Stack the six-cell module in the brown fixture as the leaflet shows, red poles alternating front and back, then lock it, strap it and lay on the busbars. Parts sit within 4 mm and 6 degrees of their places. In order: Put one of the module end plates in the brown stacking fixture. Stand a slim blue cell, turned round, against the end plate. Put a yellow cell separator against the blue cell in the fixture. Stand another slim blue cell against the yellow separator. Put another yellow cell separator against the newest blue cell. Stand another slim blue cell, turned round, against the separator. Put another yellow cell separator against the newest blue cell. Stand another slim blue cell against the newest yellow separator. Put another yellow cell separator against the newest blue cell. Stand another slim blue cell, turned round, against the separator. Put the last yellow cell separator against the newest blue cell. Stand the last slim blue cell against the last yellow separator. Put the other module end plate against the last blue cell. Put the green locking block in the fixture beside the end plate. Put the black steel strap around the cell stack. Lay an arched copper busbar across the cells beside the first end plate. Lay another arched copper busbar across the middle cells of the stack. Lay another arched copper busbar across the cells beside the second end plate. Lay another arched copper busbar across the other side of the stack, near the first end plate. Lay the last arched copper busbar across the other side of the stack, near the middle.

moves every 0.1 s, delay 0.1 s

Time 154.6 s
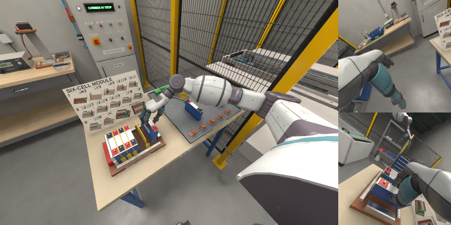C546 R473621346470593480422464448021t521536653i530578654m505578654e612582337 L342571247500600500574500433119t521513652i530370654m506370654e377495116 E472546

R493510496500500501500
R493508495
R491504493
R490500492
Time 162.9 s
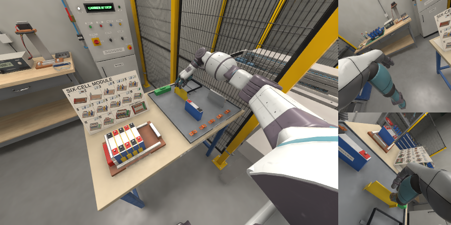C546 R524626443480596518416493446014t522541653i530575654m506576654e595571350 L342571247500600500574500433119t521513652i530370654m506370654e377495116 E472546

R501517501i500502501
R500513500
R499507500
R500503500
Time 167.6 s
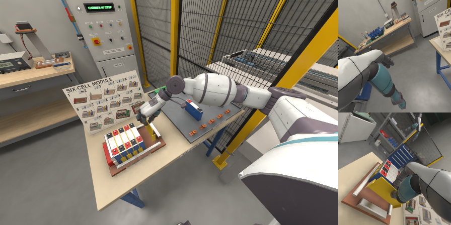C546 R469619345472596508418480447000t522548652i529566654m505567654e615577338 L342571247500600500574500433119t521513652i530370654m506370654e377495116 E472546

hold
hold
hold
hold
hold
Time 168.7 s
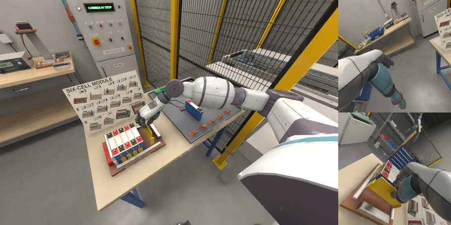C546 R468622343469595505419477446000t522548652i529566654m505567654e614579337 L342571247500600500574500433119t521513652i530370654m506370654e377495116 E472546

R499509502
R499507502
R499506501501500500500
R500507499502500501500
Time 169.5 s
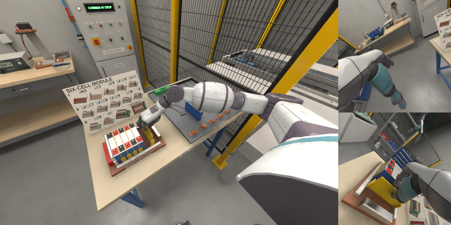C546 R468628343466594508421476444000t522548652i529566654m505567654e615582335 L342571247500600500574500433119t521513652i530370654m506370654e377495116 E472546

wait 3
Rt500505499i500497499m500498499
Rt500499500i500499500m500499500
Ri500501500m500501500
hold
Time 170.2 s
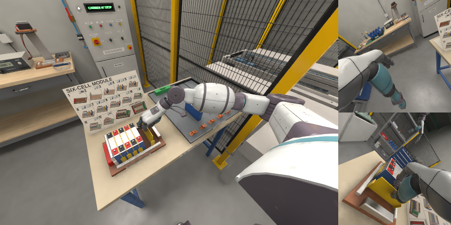C546 R468629343465593508421475444000t521546653i530567655m505567655e616582335 L342571247500600500574500433119t521513652i530370654m506370654e377495116 E472546

Rt500500499i500501500m500502500
Rt500499500i500502500m500502500
Rt500495500i500506500m500505500
Rt500490501i500511500m500510500
Rt500488501i500512500m500512500
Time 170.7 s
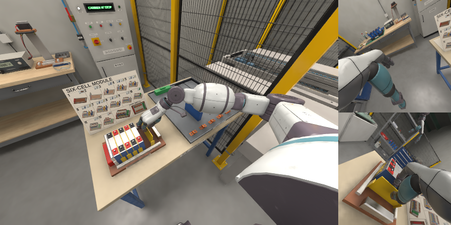C546 R468629343465593508421475444008t521543653i530572654m505572654e616582334 L342571247500600500574500433119t521513652i530370654m506370654e377495116 E472546

Rt500488500i500512500m500512500
Rt500491500i500508500m500509500
Rt500496500i500505500
hold
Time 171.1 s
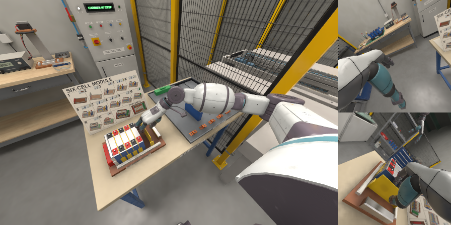C546 R468629343465593508421475444036t521530653i530585655m505586654e616582334 L342571247500600500574500433119t521513652i530370654m506370654e377495116 E472546

hold
hold
R500499500
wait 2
R500497500
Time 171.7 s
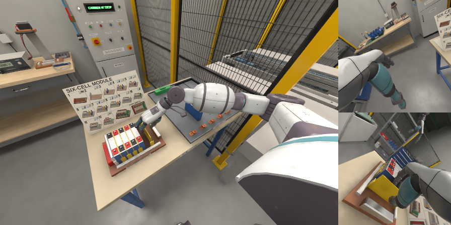C546 R468628343465593508421475444037t521529653i530587655m505587654e616582335 L342571247500600500574500433119t521513652i530370654m506370654e377495116 E472546

R500491500
R503483502
R509477506500500499500e506485502
R518476512499500497500e511481500
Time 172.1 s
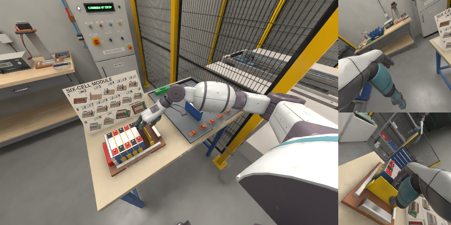C546 R468625343465593508421475444037t521529653i530587655m505587654e616581335 L342571247500600500574500433119t521513652i530370654m506370654e377495116 E472546

R526479517499500496500e514479498
R532486521498500496500
R535490523498500496500
R536492524498500495500
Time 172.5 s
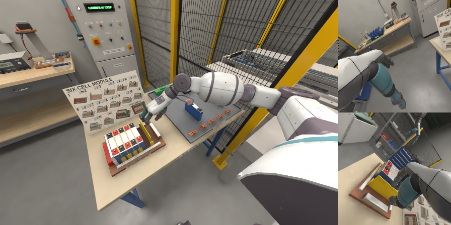C546 R478617349469595507420478445037t521529653i530587655m505587654e622573334 L342571247500600500574500433119t521513652i530370654m506370654e377495116 E472546

R535494523499500495500
R533495523499500495500
R533497522498500495500
R533498523498500495500
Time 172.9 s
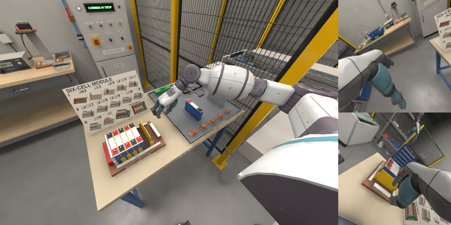C546 R492614359475597505419482445037t521529653i530587655m505587654e628568330 L342571247500600500574500433119t521513652i530370654m506370654e377495116 E472546

R533499523499500494500e509488496
R533500522499500494500e508488496
R533501522499500495500e507490496
R534503522498500495500e506493496
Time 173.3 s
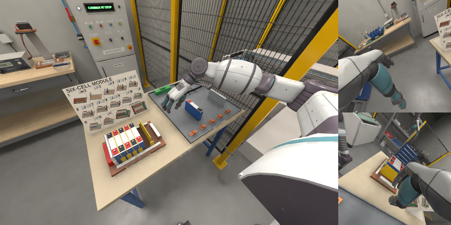C546 R506614367481598504418486445037t521529653i530587655m505587654e632563328 L342571247500600500574500433119t521513652i530370654m506370654e377495116 E472546

R533505522498500495500
R534505523499500495500
R534506523499500495500
R535508523499500494500
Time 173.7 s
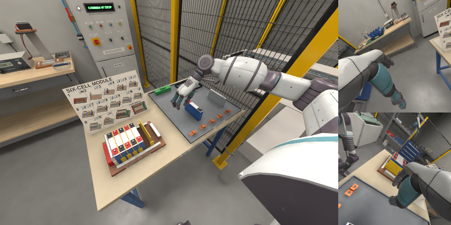C546 R520615376487599501417490445037t521529653i530587655m505587654e635561326 L342571247500600500574500433119t521513652i530370654m506370654e378495116 E472546

R535510524498500494500
R534511523498500495500
R531511521499500495500
R525510517499500496500e499497501
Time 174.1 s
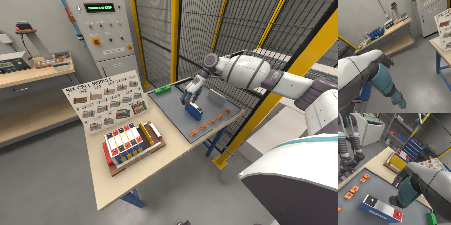C546 R534619386493600499416494446037t521529653i530587655m505587654e635561326 L342571247500600500574500433119t521513652i530370654m506370654e378495116 E472546

R517507511500500497500
R509504506500500498500
hold
R500500501
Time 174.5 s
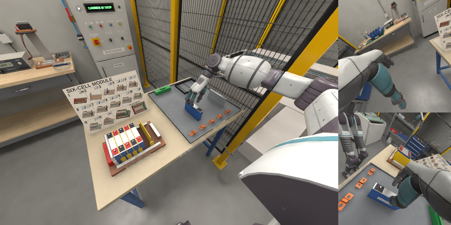C546 R542622391497600498416496446037t521529653i530587655m505587654e635560326 L342572247500600500574500433119t521513652i530370654m506370654e377495116 E472546

hold
hold
hold
R500504500
R500510500
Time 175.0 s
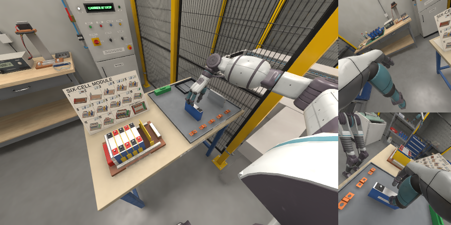C546 R542622391498600498416497446037t521529653i530587655m505587654e635561326 L342572247500600500574500433119t521513652i530370654m506370654e377495116 E472546

R500517500
R501520501
R501518500
R501512500
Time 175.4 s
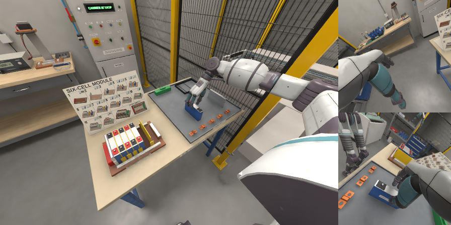C546 R542628391497600498416497446037t521529653i530587655m505587654e634562326 L342572247500600500574500433119t521513652i530370654m506370654e377495116 E472546

R500505500
hold
hold
hold
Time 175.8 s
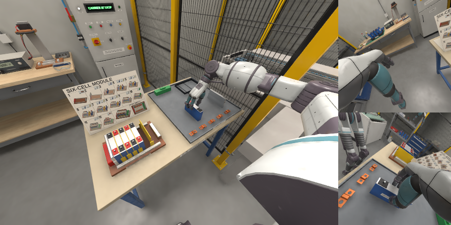C546 R542631391498600498416497446037t521529653i530587655m505587654e634563326 L342572247500600500574500433119t521513652i530370654m506370654e377495116 E472546

hold
Rt500505500i500497500m500496500
Rt500506500i500495500m500495500
Rt500506500m500495500
Rt500504500i500495500m500495500
Rt500504500i500495500m500495500
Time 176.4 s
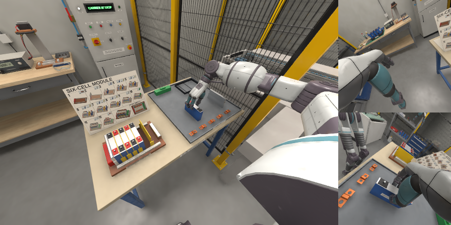C546 R543631391498600498416497446027t521535653i530582655m505582654e634563326 L342572247500600500574500433119t521513652i530370654m506370654e377495116 E472546

Rt500499500i500495500m500495500
Rt501505499i500497499m501498499
R500501501500500499500t502516496i500492497m501496498
Rt503526492i500487495m501494497
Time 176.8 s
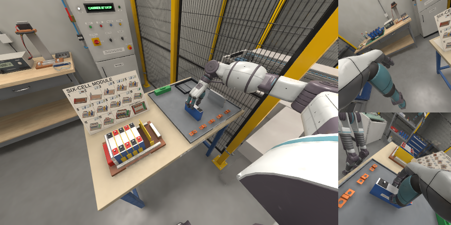C546 R542631391498600498416497446024t521534654i530579655m505579655e634563326 L342572247500600500574500433119t521513652i530370654m506370654e377495117 E472546

Rt502526491i500484495m500492497
R500498499t502526491m500490496
R499494499i499483494
R493489495499500501500
R484481490499500503500
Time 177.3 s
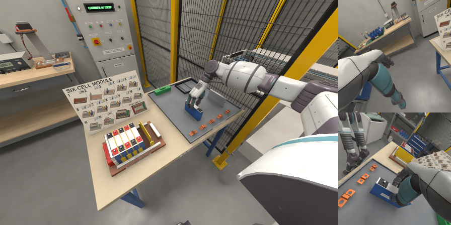C546 R542631391498600498416498445021t522538653i530579654m506579654e634563326 L342572247500600500574500433119t521513652i530370654m506370654e377495116 E472546

R474478483498500504500
R467475478498500504500
R462478475497500505500
R461480475496500506500e495501505
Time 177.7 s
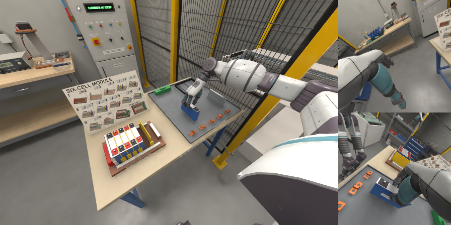C546 R533624385494600495416493446021t522537653i529579654m506579654e633563327 L342571247500600500574500433119t521513652i530370654m506370654e377495116 E472546

R460485474496500506500e493503506
R460487474496500506500e492506506
R460489474496500506500e491508506
R461491474496500506500e489509507
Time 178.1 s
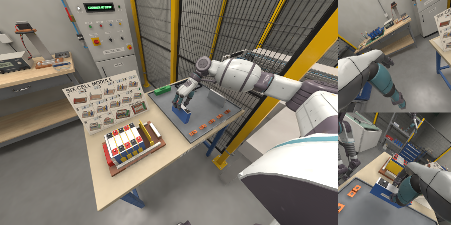C546 R517617375487599491417484446021t522537653i529579654m506579654e631565329 L342571247500600500574500433119t521513652i530370654m506370654e377495116 E472546

R460493474497500506500e488510507
R460495474497500506500e487512507
R460498474496500506500e486514507
R459499474496500507500e484515508
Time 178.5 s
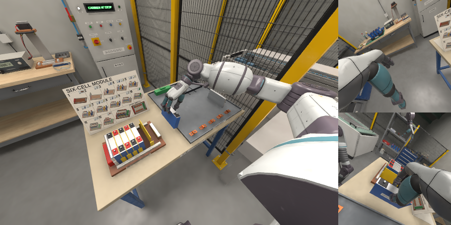C546 R501615364480597486418476447021t522537653i529579654m506579654e626569332 L342571247500600500574500433119t521513652i530370654m506370654e377495116 E472546

R461500475496500507500e484515507
R466501477497500506500e485515506
R473501482498500504500e488512504
R482501488498500503500e491508503
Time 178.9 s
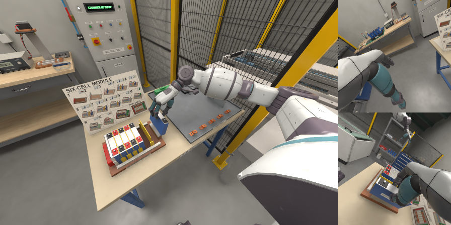C546 R485616354473594481421467449021t522537653i529579654m506579654e619575335 L342571247500600500574500433119t521513652i530370654m506370654e378495116 E472546

R491500493
hold
hold
R500498500500500501500
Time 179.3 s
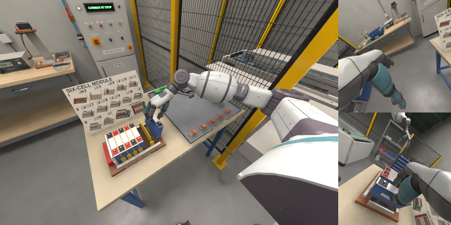C546 R479617351471594480421465449021t522537653i529579654m506579654e617577336 L342571247500600500574500433119t521513652i530370654m506370654e377495116 E472546

R500498500
hold
hold
hold
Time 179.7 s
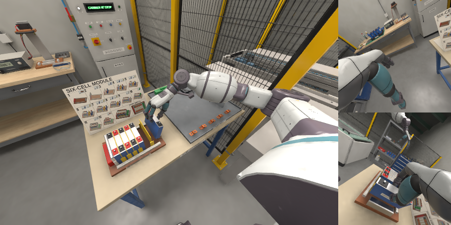C546 R479617351471593480422464449021t522537653i529579654m506579654e617577336 L342571247500600500574500433119t521513652i530370654m506370654e377495116 E472546

R499501499500500501500
R497505497
R494511496500499501500
R493514496
R494514496
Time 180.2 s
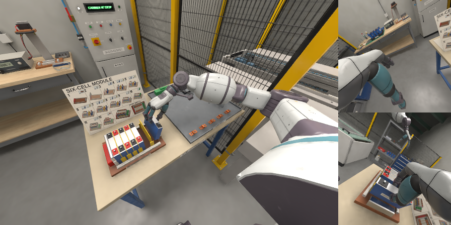C546 R478620350470593480422464449021t522537653i529579654m506579654e616579336 L342571247500600500574500433119t521513652i530370654m506370654e377495116 E472546

R495511497
R495508496
R493505495
R492502493
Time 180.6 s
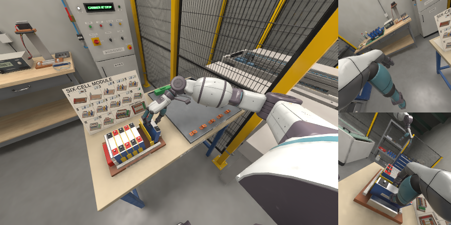C546 R476625349470593480422464448021t522537653i529579654m506579654e614582336 L342571247500600500574500433119t521513652i530370654m506370654e377495116 E472546

R490499492
R489498492e494500504
R489497492
R489497493
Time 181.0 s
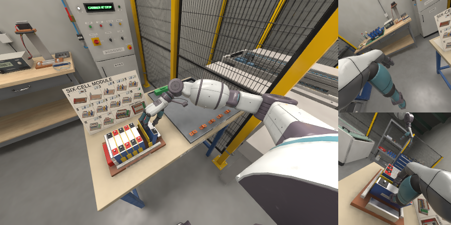C546 R472627346470593480422464448021t522537653i529579654m506579654e611584337 L342571247500600500574500433119t521513652i530370654m506370654e377495116 E472546

R490498493
R492498494
R494499495500500501500
R496499497
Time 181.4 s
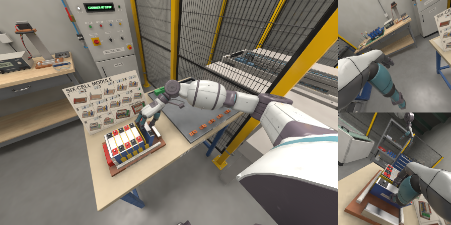C546 R468627343470593480422464448021t522537653i529579654m506579654e609585338 L342571247500600500574500433119t521513652i530370654m506370654e377495116 E472546

R498501498
R500501500
hold
R502499501
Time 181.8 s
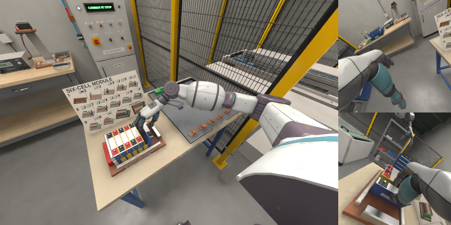C546 R466628342470593480423463448021t522537653i529579654m506579654e608586338 L342571247500600500574500433119t521513652i530370654m506370654e377495116 E472546

R501499500
hold
hold
Rt501526491i500484495
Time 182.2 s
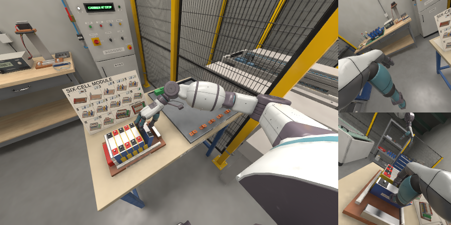C546 R467628342469593480423463448021t522537653i529579654m506579654e608586338 L342571247500600500574500433119t521513652i530370654m506370654e377495116 E472546

R500501500t500513497i500492498m500495499
Rt501500500i500499500m500499500
Rt500499500i500501500m500501500
hold
R500501500t500500499i500501500m500501500
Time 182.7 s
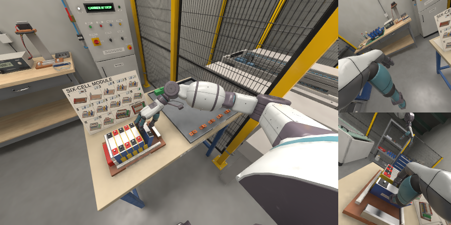C546 R466628343469593480423463448025t521535653i529580654m505580655e608586338 L342571247500600500574500433119t521513652i530370654m506370654e377495116 E472546

Ri500501500m500501500
Rt500498500i500502500m500503500
hold
Rm500501500
Ri500499500
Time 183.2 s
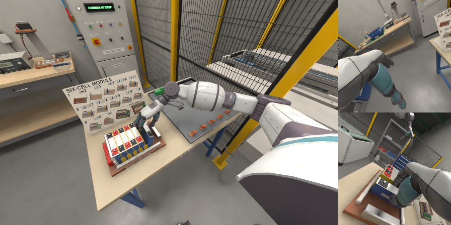C546 R467628342469593480423463448029t521533653i529582654m505583655e608586338 L342571247500600500574500433119t521513652i530370654m506370654e377495116 E472546

hold
R501499500
R501498500499500501500
R502496501498500503500
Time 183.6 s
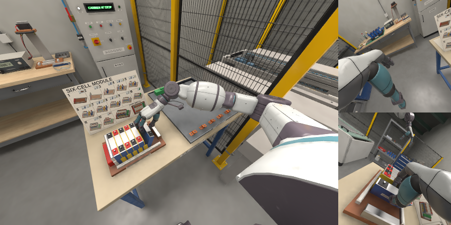C546 R467628342469593480423463448029t521532653i529581654m505583655e608586338 L342571247500600500574500433119t521513652i530370654m506370654e377495116 E472546

R501493501496500507500
R501490501494500510500t501501500
R499491499493500510500
R494494496495500507500t500501500e500507497
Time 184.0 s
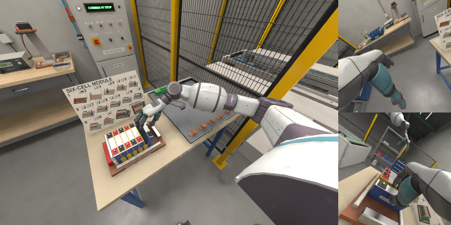C546 R467625342460588474427452451029t522532653i529581654m505583655e610588335 L342571247500600500574500433119t521513652i530370654m506370654e377495116 E472546

R491495494e496502501
R491491494t500502500
R497488499501503498500t500500499i500501500
R507488504502506497500t500499500
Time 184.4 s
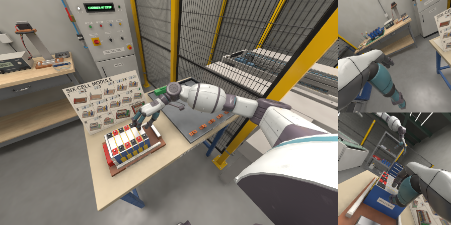C546 R464622340456585472429448453028t522534653i529581654m505583655e609590335 L342571247500600500574500433119t521513652i530370654m506370654e377495116 E472546

R517488509502511497500i500501500
R523490512502514498500
R525492514501516498500i501501500m500501500
R525495515501517498500e535472485
